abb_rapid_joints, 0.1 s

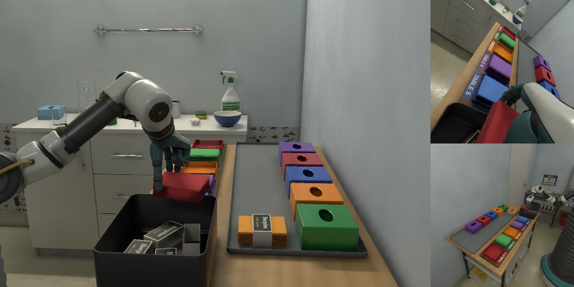R joints 32 19 93 47 -97 -39, 542 -267 151, 0 0 -100, 64 77 0, 74, tips 15 0 125, 24 89 125, 6 90 125, -10 43 56, -22 42 51. Torso joints 399. Base. Camera 271 -1113 486, 41 87 -28, 90 -43 -1
MoveAbsJ [32.5,19.3,92.9,46.8,-97.2,-39.0], vmax, fine, tool0;
g_MoveTo 74.3;
Set_thumb [14.7,0.1,124.8];
Set_index [24.0,89.0,125.1];
Set_middle [6.4,89.9,125.2];
Set_ring [-9.8,43.1,55.7];
Set_little [-22.0,41.7,51.0];
Set_torso [399.4];
Set_base [0.0,0.0,0.0];

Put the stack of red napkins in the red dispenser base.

MoveAbsJ [32.6,18.9,93.0,46.3,-97.4,-38.9], vmax, fine, tool0;
g_MoveTo 59.6;
Set_thumb [15.1,11.8,125.8];
Set_index [23.6,83.5,125.3];
Set_middle [6.3,85.4,125.0];
Set_ring [-9.9,42.6,55.7];
Set_little [-21.4,40.9,51.3];
Set_base [10.1,13.6,0.3];
